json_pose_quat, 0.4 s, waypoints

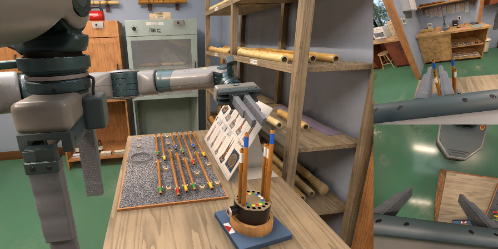R 468 -231 277, 0 0 -100, 0 100 0, 128. L 830 71 288, 8 -94 -32, -100 -8 -1, 17. Base. Camera 567 -526 489, 13 94 -31, 99 -14 -3
{"right": {"position": [0.468, -0.231, 0.277], "rotation": [0.002, 0.000, -1.000, 0.000], "gripper": 0.128}, "left": {"position": [0.830, 0.071, 0.288], "rotation": [0.392, 0.595, -0.552, 0.433], "gripper": 0.017}, "base": [0.000, 0.000, 0.000]}

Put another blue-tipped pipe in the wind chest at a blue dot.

{"right": {"position": [0.469, -0.231, 0.278], "rotation": [0.001, 0.000, -1.000, -0.001]}, "left": {"position": [0.798, 0.233, 0.241], "rotation": [0.249, 0.669, -0.643, 0.276]}}
